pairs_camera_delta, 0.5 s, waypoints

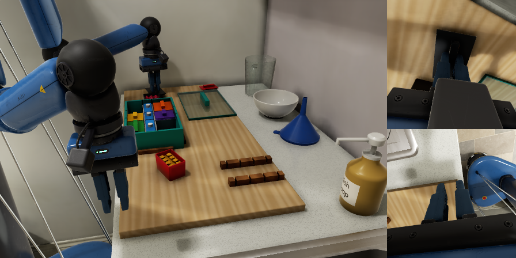R -129 119 509, 6 90 43, -98 14 -14, 17. L -149 -160 1193, 2 89 45, 92 -20 35, 10. Base. Camera 445, -2 -89 -45

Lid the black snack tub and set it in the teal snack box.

R: position x=+0 y=+0 z=+0 | L: position x=+2 y=-20 z=-88 rotation rx=+1.0 ry=+5.4 rz=-0.4 grip=-10 | base forward=+0 left=+0 turn_left=+0.0
